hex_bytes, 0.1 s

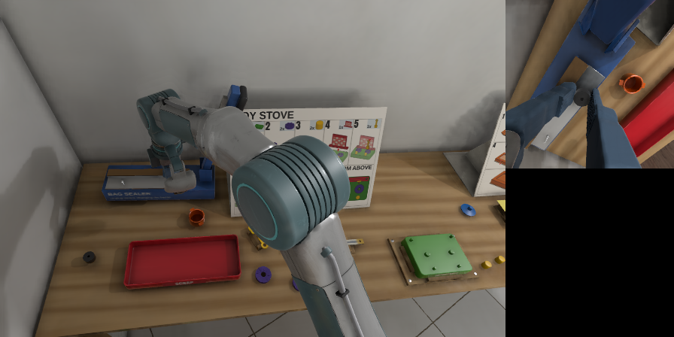R -151 670 474, -1 100 -1, 42 0 -91, 24. Base. Camera 752, 7 78 63, 100 -9 0

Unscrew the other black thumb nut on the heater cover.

81C8078007FE7FE5BFD76800800800
